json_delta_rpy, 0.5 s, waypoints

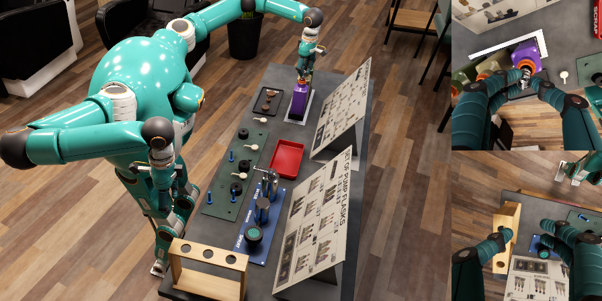R 269 -434 1092, 0 0 -100, -26 97 0, 36, tips 0 -27 145, 12 26 147, -12 26 147. L 485 404 1036, -3 7 -100, -38 -92 -6, 10, tips 0 13 146, 12 -15 147, -12 -14 146. Base. Camera 605 -985 1866, -23 69 -69, 95 31 0

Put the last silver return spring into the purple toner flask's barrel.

{"right": {"position": {"x": 0.1, "y": -0.1, "z": -0.1}, "grip": 0.28, "thumb": {"thumb_x": 0.0, "thumb_y": 0.1, "thumb_z": 0.0}, "index": {"index_x": 0.0, "index_y": 0.1, "index_z": -0.1}, "middle": {"middle_x": 0.0, "middle_y": 0.2, "middle_z": 0.0}}, "left": {"position": {"x": 0.1, "y": 0.3, "z": -9.5}, "grip": 0.00, "thumb": {"thumb_x": 0.0, "thumb_y": -5.6, "thumb_z": -2.1}, "index": {"index_x": 0.0, "index_y": 5.8, "index_z": -1.9}, "middle": {"middle_x": 0.0, "middle_y": 3.6, "middle_z": -1.5}}, "base": {"forward": 0.0, "left": -0.1, "turn_left": 0.0}}
